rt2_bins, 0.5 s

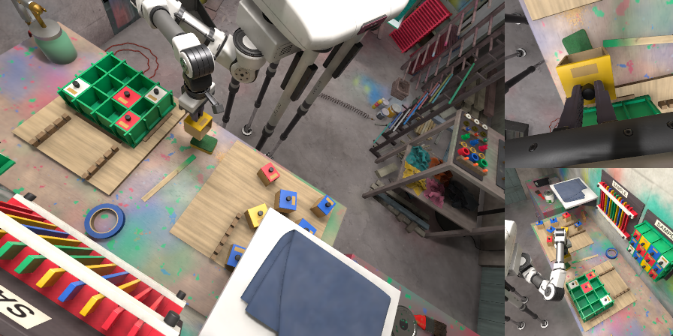R 517 103 1094, 0 1 -100, 93 37 0, 16. Base. Camera 748 466 1753, -38 -16 -91, -78 59 22

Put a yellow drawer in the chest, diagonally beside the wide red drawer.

0 146 65 138 127 128 54 254 128 128 128
